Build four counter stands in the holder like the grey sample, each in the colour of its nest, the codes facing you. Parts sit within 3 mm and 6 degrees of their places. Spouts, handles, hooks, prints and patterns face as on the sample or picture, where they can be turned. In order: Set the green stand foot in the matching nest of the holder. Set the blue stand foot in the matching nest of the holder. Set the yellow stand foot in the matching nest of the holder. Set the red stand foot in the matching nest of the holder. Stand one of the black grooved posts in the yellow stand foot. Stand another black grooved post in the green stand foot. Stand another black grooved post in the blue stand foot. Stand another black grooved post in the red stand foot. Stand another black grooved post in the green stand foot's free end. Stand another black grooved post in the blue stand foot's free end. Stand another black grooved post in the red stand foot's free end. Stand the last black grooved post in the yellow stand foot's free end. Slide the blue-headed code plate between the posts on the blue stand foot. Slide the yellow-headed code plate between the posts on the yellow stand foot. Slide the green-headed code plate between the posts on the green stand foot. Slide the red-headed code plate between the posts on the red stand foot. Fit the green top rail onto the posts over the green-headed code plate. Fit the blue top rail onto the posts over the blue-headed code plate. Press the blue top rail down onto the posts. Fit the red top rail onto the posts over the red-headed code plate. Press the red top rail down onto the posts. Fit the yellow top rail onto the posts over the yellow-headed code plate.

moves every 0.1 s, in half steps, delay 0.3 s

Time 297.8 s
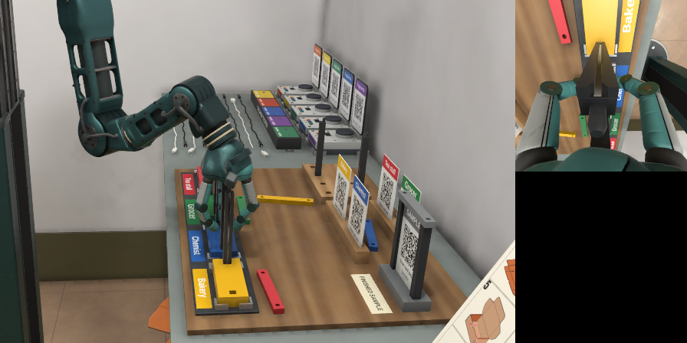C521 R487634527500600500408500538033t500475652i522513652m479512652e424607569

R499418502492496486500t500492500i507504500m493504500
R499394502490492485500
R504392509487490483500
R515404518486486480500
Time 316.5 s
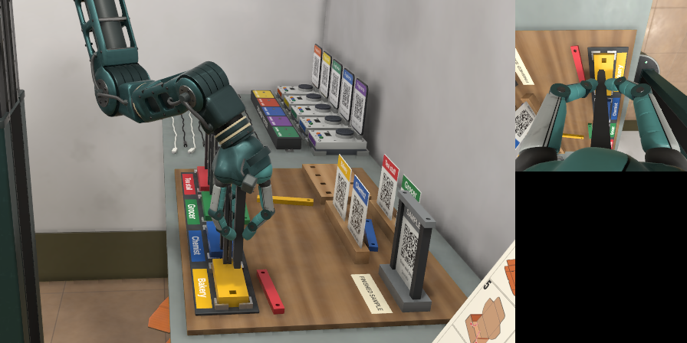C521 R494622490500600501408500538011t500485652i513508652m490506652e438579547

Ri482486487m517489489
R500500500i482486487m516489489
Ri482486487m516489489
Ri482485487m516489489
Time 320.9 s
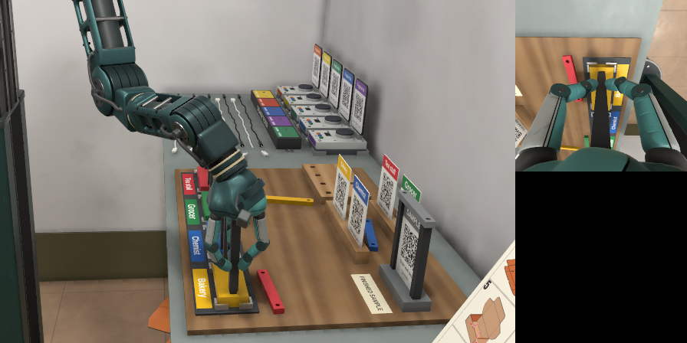C521 R493634488501600501407501537011t500486652i513508652m489506652e437578546

hold
hold
hold
R498528503502500504500t500508496i490494494m510494494
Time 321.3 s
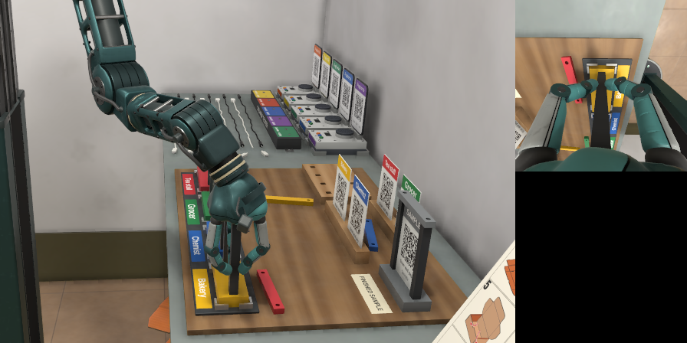C521 R493635488501600501407500537011t500486652i513508652m489506652e438578545

R497516505499500502500t500499500i499500500m501500500
R500508504i501500500m499500500
R501502503499500502500t500499500i501501500m499501500
R499500502t500499500i501501500m498501500
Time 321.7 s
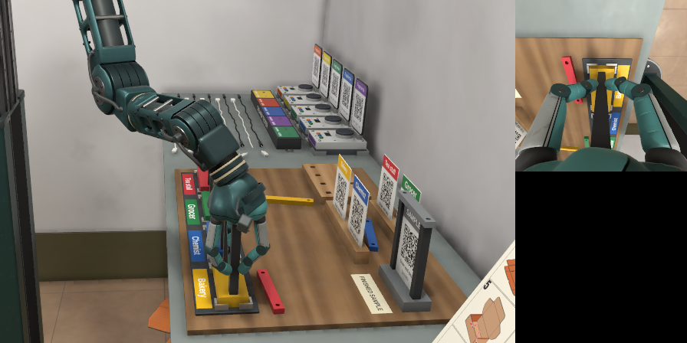C521 R493635488501600501407500537012t500486652i513508652m489506652e437578545

Rt500498499i502501499m498501499
Rt500491500i508504500m491505500
R500500500t500485499i512507500m487508500
R500498500t500484500i513508500m485509500
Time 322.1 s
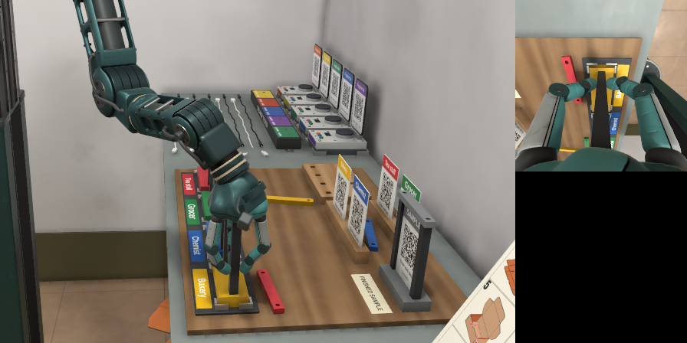C521 R493634488500600500407500537016t500483653i516509652m487507652e437579547

R503494499t500490500i508505500m489506500
R514480496
R532464493t500503500i498499500m503498500
R560450488498496499500t500509500i492495500m509495500
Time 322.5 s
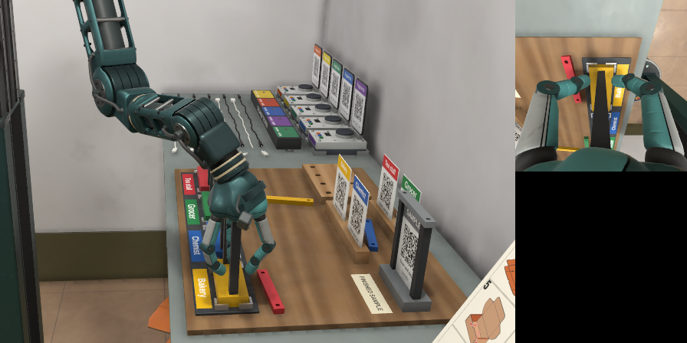C521 R493634488500600500407500537042t500469652i526515652m476514652e437579547

R583444488500492500500t500502500i499499500m501499500
R594442510500488500500t500506498i491495497m507496497
R593448539500484500500t500503500i498499500m502499500
R583456568500480500500i497498501
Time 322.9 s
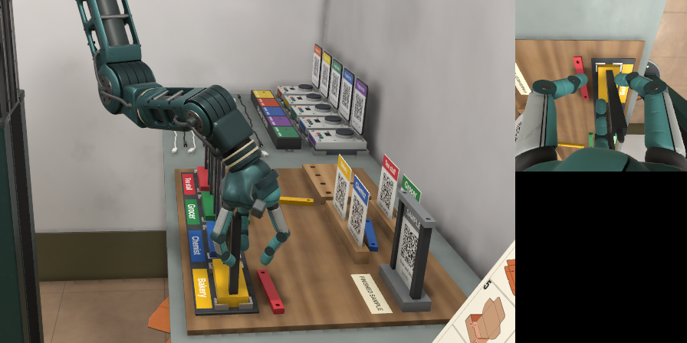C521 R500627487500600500407500536045t500469652i527516652m474515652e441576544

R575460589500478500500t500502501i499499502m501499502
R568464602501476498500t500500501i500500501m500500501
R564468601501476498500t500507497i491495496m509495496
R564470601500476500500t500502500i498499500m502499500
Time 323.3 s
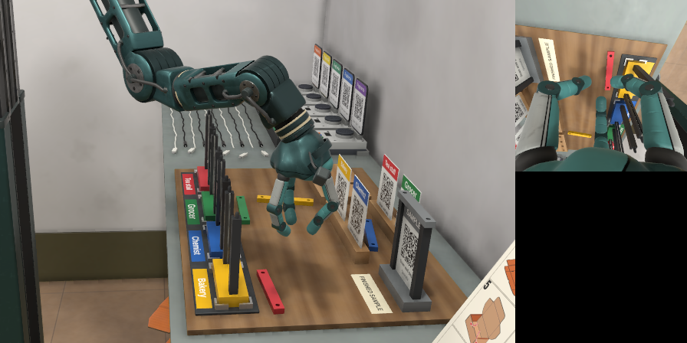C521 R520616494500600500403500525035t500474652i522513652m478513652e454569542

R566472602500476500500t500504499i494497498m505497498
R565480604500476500500t500507498i491495496m509495496
R562492600500478500500t500499501i502501501m498501501
R552522585500484500500
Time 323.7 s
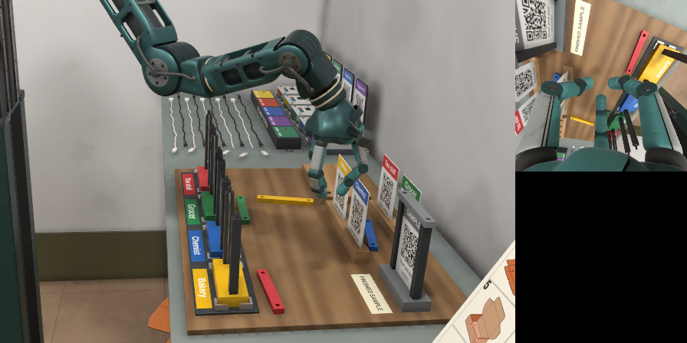C521 R535608516500600500400500507024t500478651i517510651m483510651e462567549

R542550568501488498500
R526582543503492499500
R513602521501494498500
R505600507
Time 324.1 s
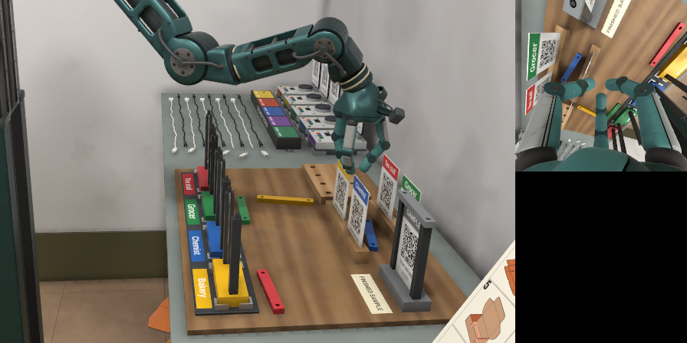C521 R548608537500600499400500491023t500479652i516509651m484509651e470564557

R500584500
R500560500
R498540499
R498520499
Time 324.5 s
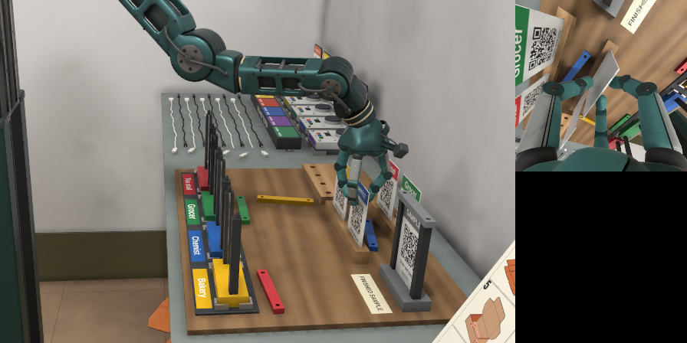C521 R552627544500600500401499486028t500477653i519511652m481511652e472563560

R499506497500500500500
hold
hold
R502500501t500503500i498499500m502499500
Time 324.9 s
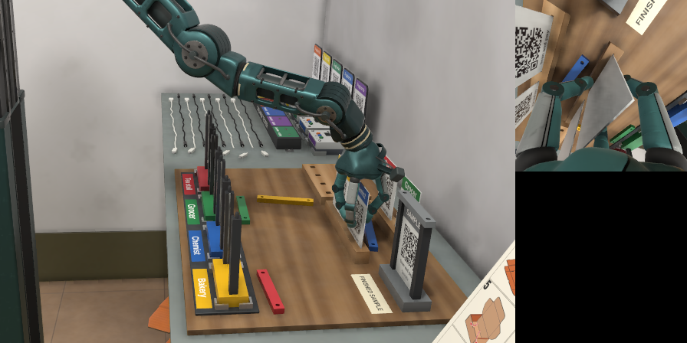C521 R552637544500600500401500486028t500477653i519511652m481511652e473561559

R503500499t500505500i496498500m504498500
R503498499t500505500
Rt500505500i496498500m504498500
Rt500505500i496498500m504498500
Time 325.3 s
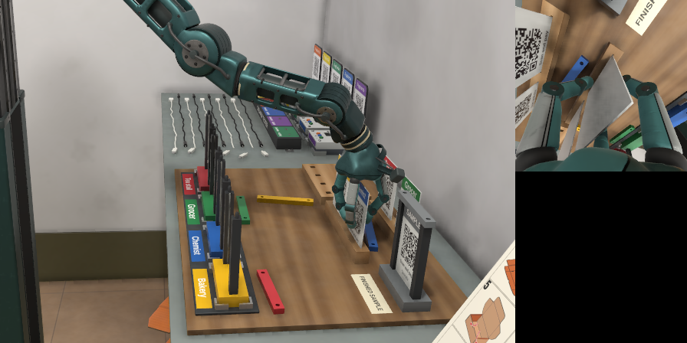C521 R552637543500600500401500486028t500478653i519511652m481511652e474560559

Rt500505500i496498500m504498500
Rt500505500i496497500m504498500
Rt500505500i496497500m504498500
Rt500505500i495497500m504498500
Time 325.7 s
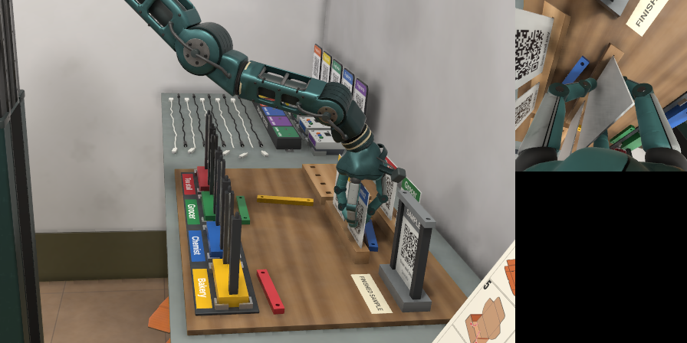C521 R552637543500600500401500486016t500484653i515508652m485508652e474560559

R500498500t500505500i495497500m504498500
R500488500t500500499i499500500m505497500
R499476502i500500499m506497499
R499468502t500502499i497498499m505497499
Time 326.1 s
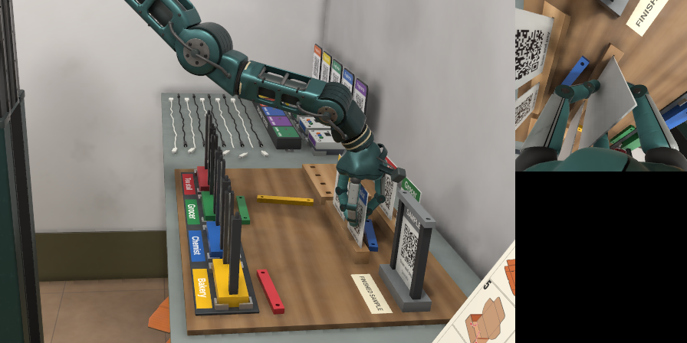C521 R552637543500600500401500486007t500490653i510506653m489506653e474560559

R496466500t500511496i489494495m508496495
R479468497t500517493i482490490m514492490
R458470497502500501500t500520489i479488485m519489485
R443466495
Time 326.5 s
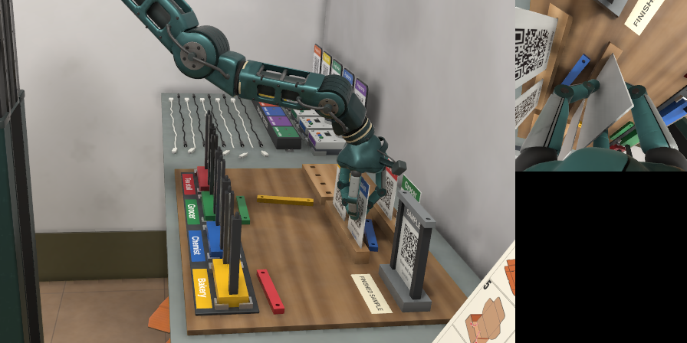C521 R552632544500600500401500486005t500488653i510506653m492504654e473561560

R434462494m519489486
R425458494
R418454494
R411450495
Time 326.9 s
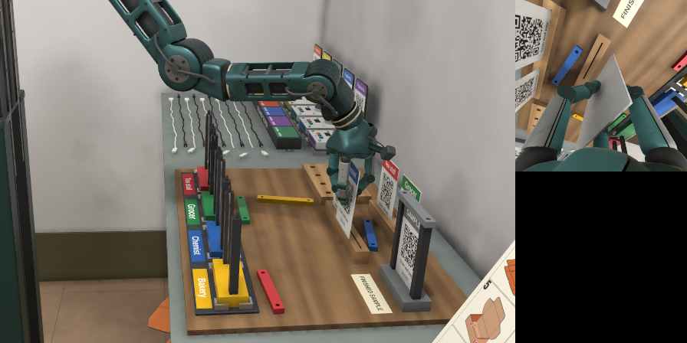C521 R544625543500600500401500486000t500491653i506504652m494504652e464569561

R405448494
R401446492
R399444491
R400446493
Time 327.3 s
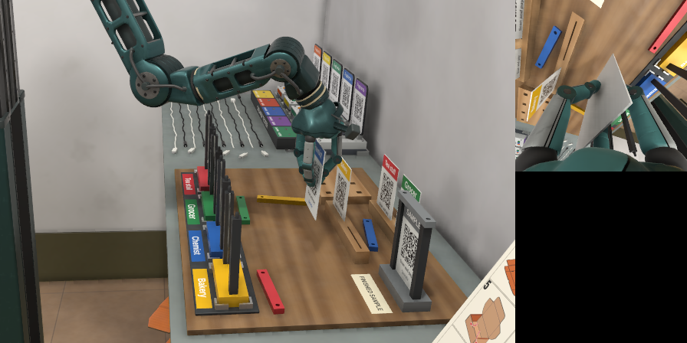C521 R526615542501600500401501486000t500491653i506504652m494504652e450578562

R402448494
R411456495499500502500
R421464496
R442478501
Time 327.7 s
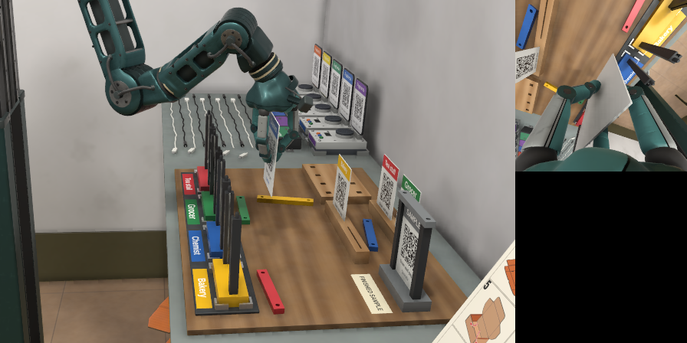C521 R504603540501600500401501486000t500491653i506504652m494504652e438583564

R462490501
R483496502
R496498500
hold
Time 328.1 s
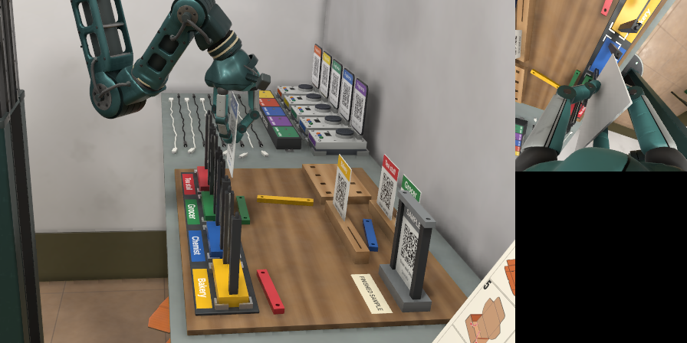C521 R487595540501600499401501486000t500491653i506504652m494504652e431585564

hold
hold
R501502498504504498500
R501506498506504494500
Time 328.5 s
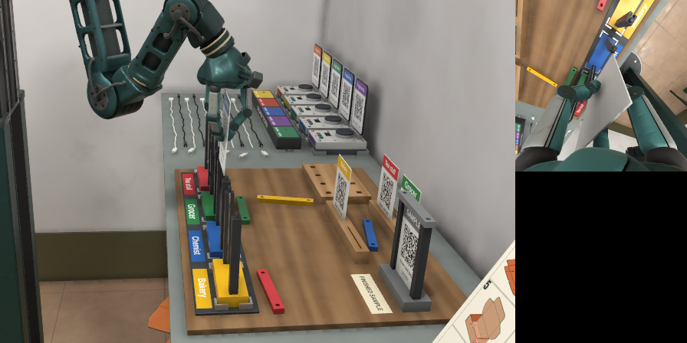C521 R485595540500600500401500486000t500491653i506504652m494504652e430585565

R500506500
R498504499
hold
R500502500500502500500
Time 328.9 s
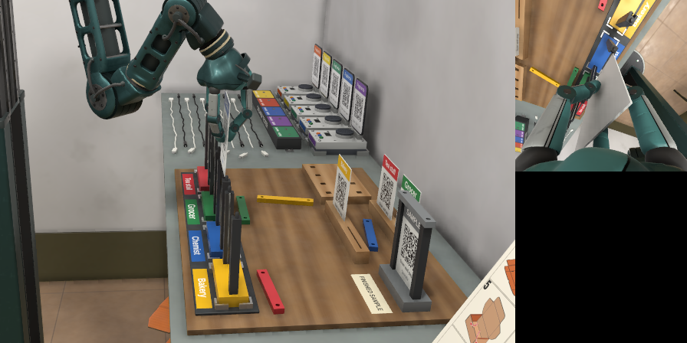C521 R485595540502600502401502488000t500491653i506504652m494504652e429585565

hold
hold
hold
R499500502498500499500
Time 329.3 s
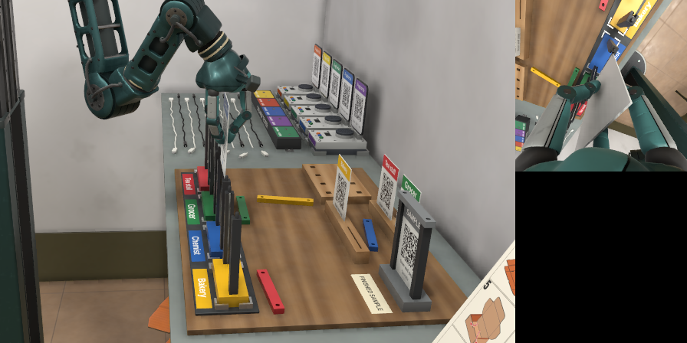C521 R485596540503600502401503488000t500491653i506504652m494504652e429585565

hold
R501504503
R502506501
R500506500
R500504500
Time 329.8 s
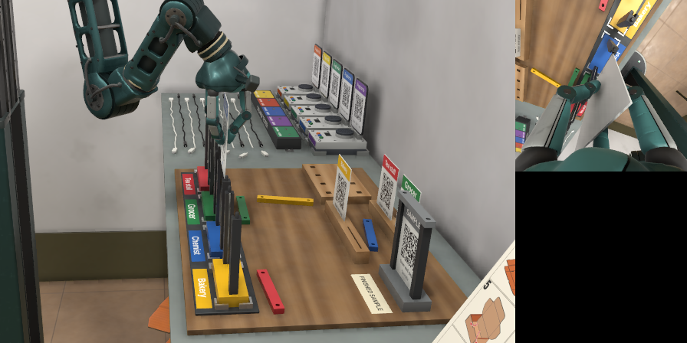C521 R485596540503600501401503489000t500491653i506504652m494504652e428585566

hold
hold
R500496500
R500490500
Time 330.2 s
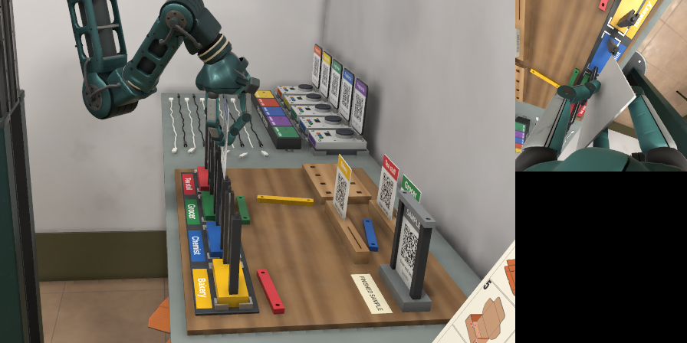C521 R485597540503600502401503489000t500491653i506504652m494504652e428586566

R500488500
R500490500
R500494500
R500496500
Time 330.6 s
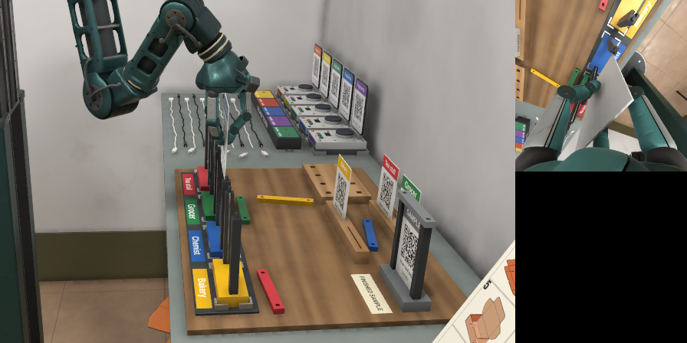C521 R485596540503600502401503489000t500491653i506504652m494504652e428586566

hold
hold
hold
R501502498499498497500
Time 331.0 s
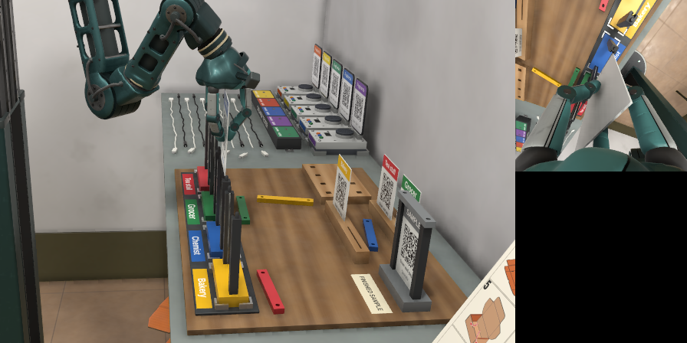C521 R485595540503600501401503489000t500491653i506504652m494504652e429585565

R501506498
R498508499499498497500
hold
R500502500
hold
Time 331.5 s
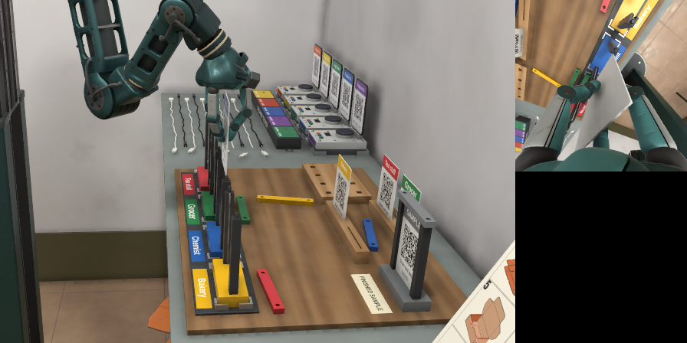C521 R485595540504600501401505488000t500491653i506504652m494504652e428585565

hold
hold
R500502500499500502500
R502502501
R502504501
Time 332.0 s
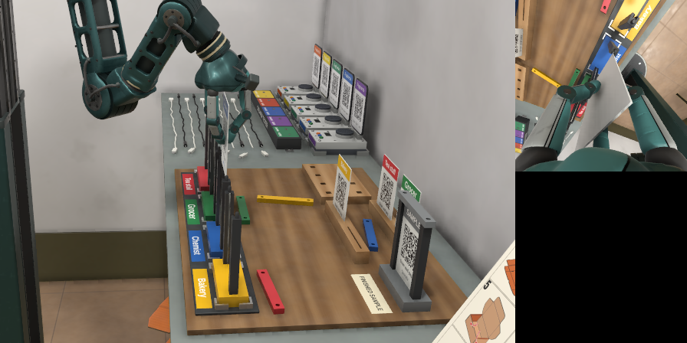C521 R485596540505600501401505487000t500491653i506504652m494504652e428586566

R500506500500502500500
R500506500
R500504500
hold
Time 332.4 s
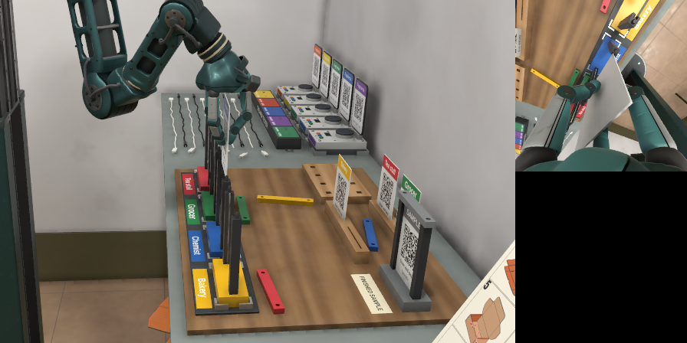C521 R485597540504600501401504487000t500491653i506504652m494504652e428586566

hold
hold
R500510500
R500520500
R500530500
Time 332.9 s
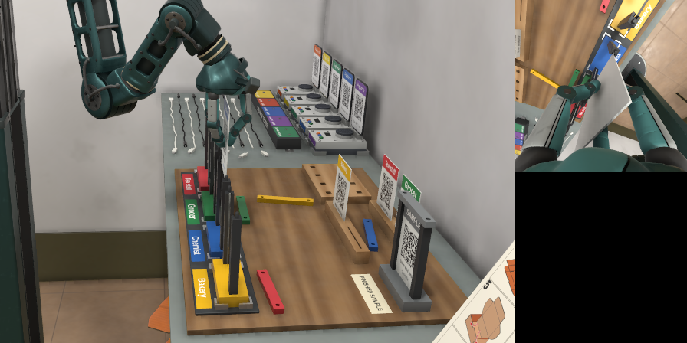C521 R485598540504600501401504488000t500491653i506504652m494504652e427586567

R500538500
R500548500
R500558500
R497564501
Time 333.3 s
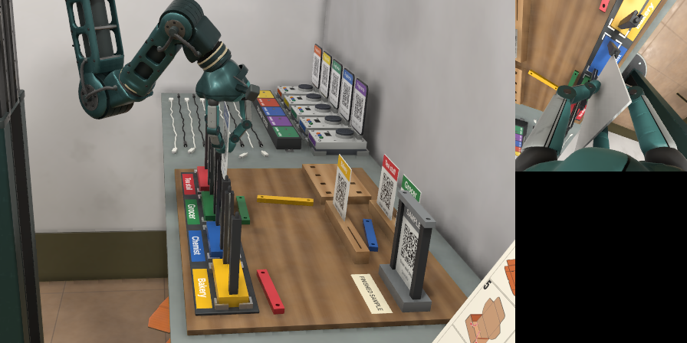C521 R485602540504600501401504488000t500491653i506504652m494504652e425586568

R498564499
R500562500
R500558500
R500552500
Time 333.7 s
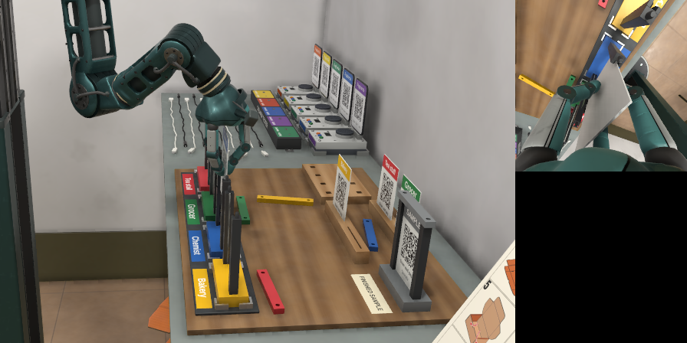C521 R485614540504600501401504488000t500491653i506504652m494504652e419587573

R500544500
R500532500
R500522500
R500512500
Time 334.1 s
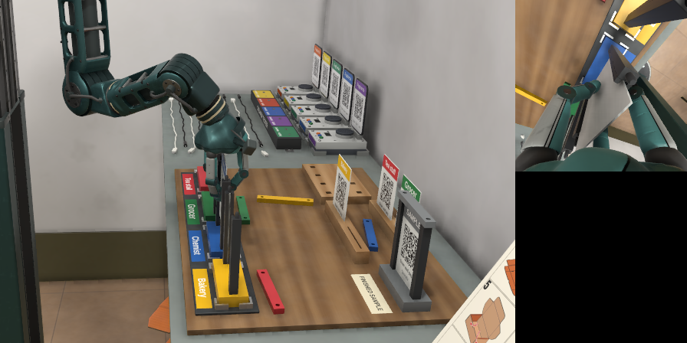C521 R485627540504600501401504488000t500491653i506504652m494504652e415587576

R500506500
hold
hold
R500506500t500509495i490494494m510494494
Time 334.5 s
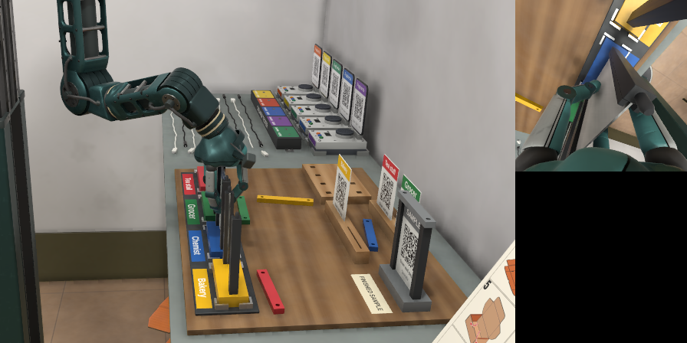C521 R485632540504600501401504488000t500491653i506504652m494504652e414587577

Rt500500501i499500500m501500500
Rt500499500i501500500m499500500
Rt500499500i501501500m499501500
Rt500499499i502501499m498501499
R502502501t500498499i503501500m498501500
R499482502t500492499i508505500m492505500
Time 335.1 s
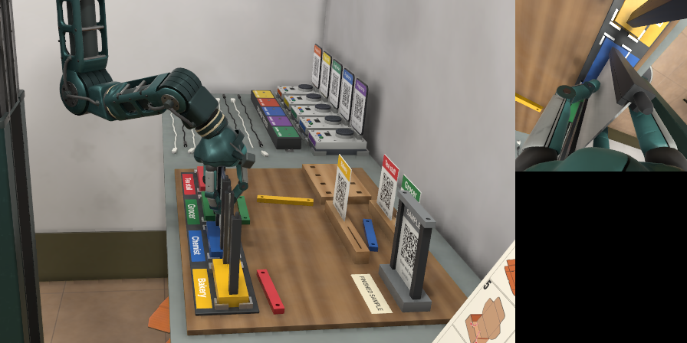C521 R485632540505600500401505488002t500489654i507504653m493504653e414587577

R500460500t500496499i505503501m495503501
R500446500t500494499i507504500m492504500
R500442500t500494500i507504500m493504500
R500440500
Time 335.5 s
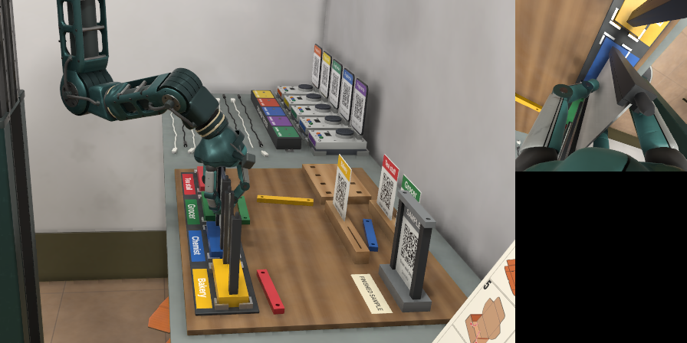C521 R485631540504600501401504488008t500486653i510506652m490506652e414588577

R501438498
R502432501
R507424504
R523410513
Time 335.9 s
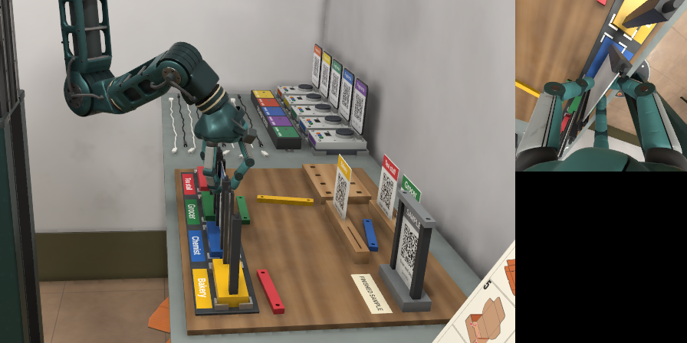C521 R485618540505600500401505488026t500478652i518510652m482511652e417587574

R539400525
R559408538
R574424547
R588440555500498500500
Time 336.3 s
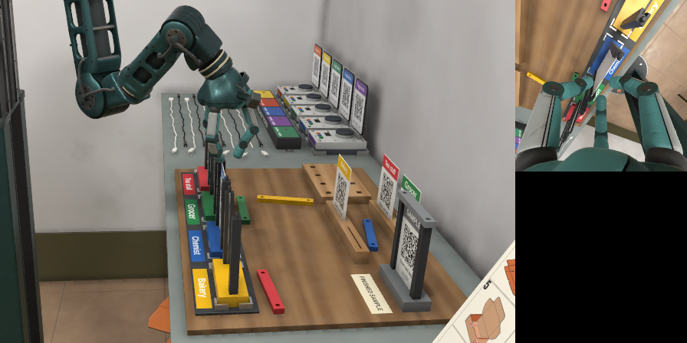C521 R487601541505600500401505488029t500477653i520511652m480511652e425586568

R594456561499498497500
R599476561500500493500
R601494561498500487500
R600516555498500483500
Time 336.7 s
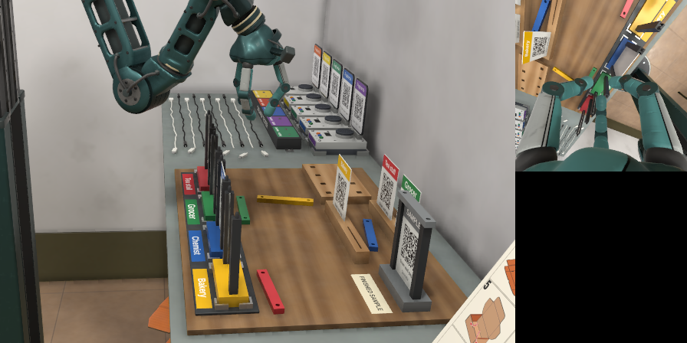C521 R503584551504600500401504487029t500477653i520511652m480511652e446580564

R598538550498500483500
R592562541500498488500
R582580533500498496500
R567596527502500501500
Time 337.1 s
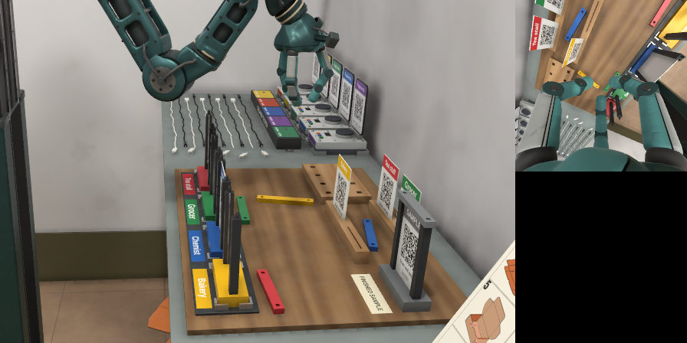C521 R525582564511599499401511487029t500477653i520511652m480511652e457575570

R554606519501500505500
R534612513501498510500
R518610505501500514500
R509598501501500514500
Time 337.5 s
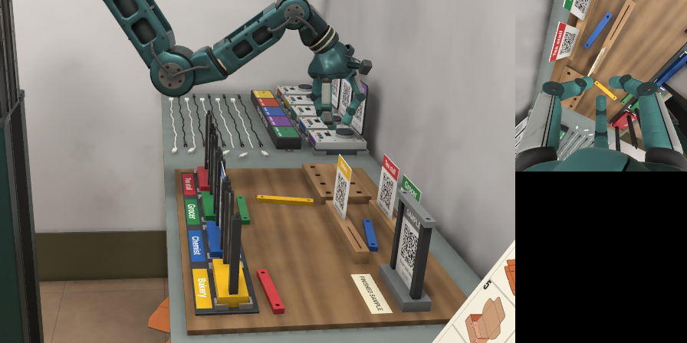C521 R543598572514599499402514487029t500477653i520511652m480511652e459574574

R504580498500500512500
R499558497499500506500
R497540498
R498522499
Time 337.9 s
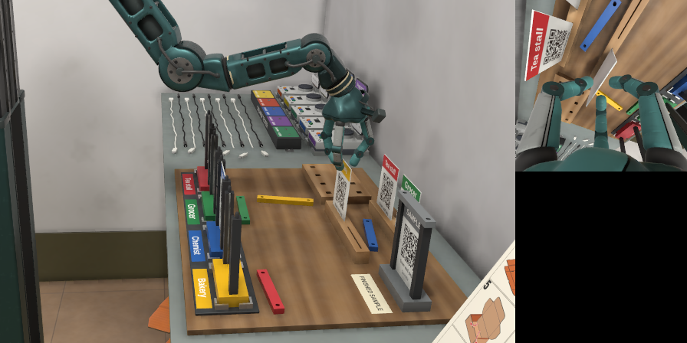C521 R548621574503600500401503486029t500477653i520511652m480511652e463571575

hold
hold
hold
R498500499502500501500t500503500i499499501m502499501
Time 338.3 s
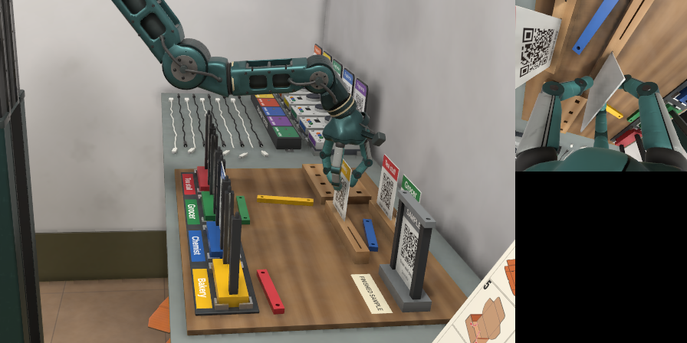C521 R548630574500600500401500486029t500477653i520511652m480511652e465571575

Rt500505500i497498501m503498501
Rt500505500i496498500m504498500
R500500500t500505500i495497500m505497500
Rt500505500i495497500m505497500
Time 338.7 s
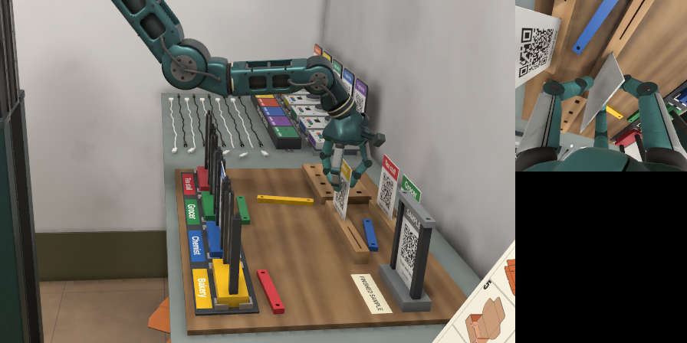C521 R548630574500600500401500486028t500478653i520511653m481511653e464571575

Rt500505500i495497500m505497500
Rt500505500i495497500m505497500
Rt500505500i495497500m505497500
Rt500505500i495497500m505497500
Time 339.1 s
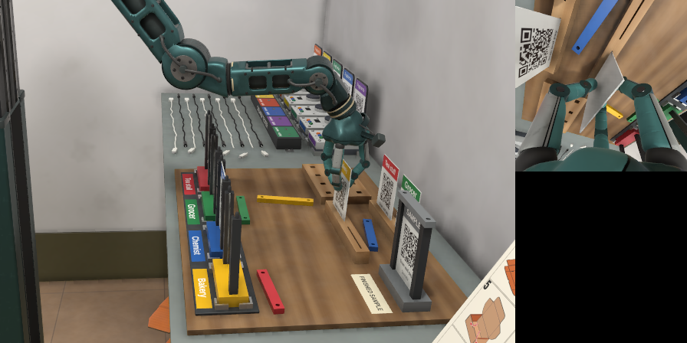C521 R548630574500600500401500486015t500485653i514508653m486508653e465571575

R500498500t500505499i495497499m506497499
R500486500t500500499i494496499m501499499
R500474500t500507497i491495495m509495495
R498466499t500513493i485491490m516491490
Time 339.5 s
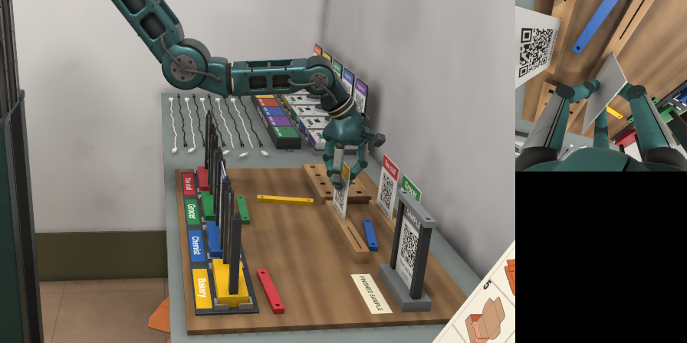C521 R548630574500600500401500486005t500490653i510506654m490506654e465571575

R495464493t500519489i481489485m520488485
R481458473m519489486
R463454451t500518490i482489487m518489487
R449450429
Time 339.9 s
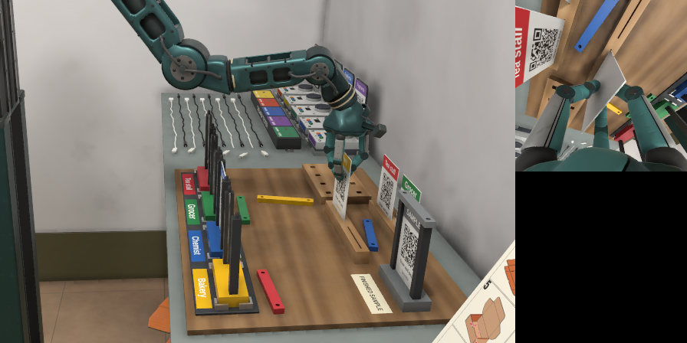C521 R548624574500600500401500486000t500490653i507504652m493504652e464571575

R438448416
R434446409
R433446408
R433448408i483489487m517489488
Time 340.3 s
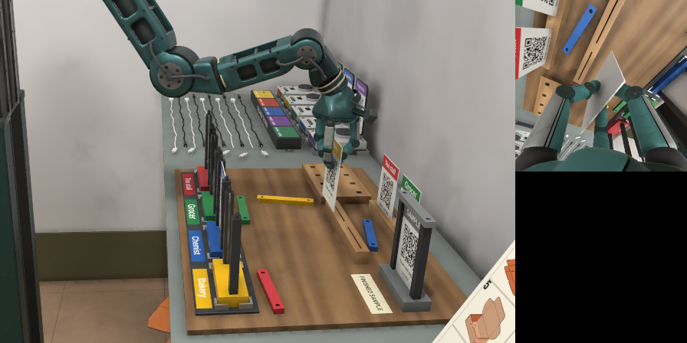C521 R539614562500600500401501486000t500491652i506504652m494504652e459574571

R433448408i483489487m517488488
R434448407i483488487m517488488
R434448407i483488487m517488488
R434448407i483488487m517488488
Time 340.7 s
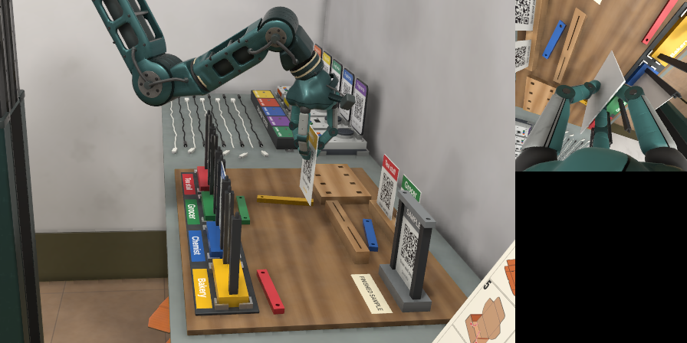C521 R524602542501600500401501486000t500491652i506504652m494504652e453576562

R433448408i483488487m517488488
R433450408497500498500i483488488m517488488
R433456411494500494500i483488488m516488488
R435476424494500494500i484488488m516487488
